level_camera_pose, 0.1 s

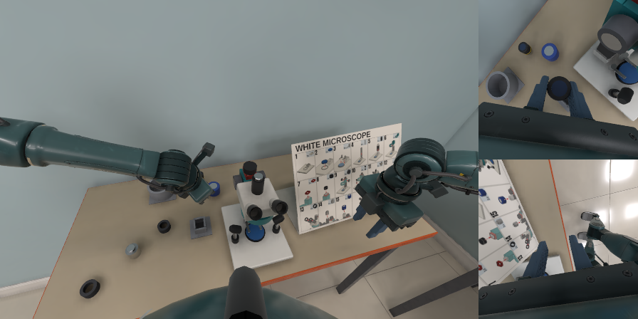R 305 431 250, -1 100 0, 24 0 -97, 37. L -107 445 376, 10 86 50, 68 31 -66, 33. Base. Camera 614, 0 66 75, 100 0 0
R576608313499600500524500403037 L473611344510586550568531434033 B500500500

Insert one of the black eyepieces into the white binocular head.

L481602335513586549544539419000
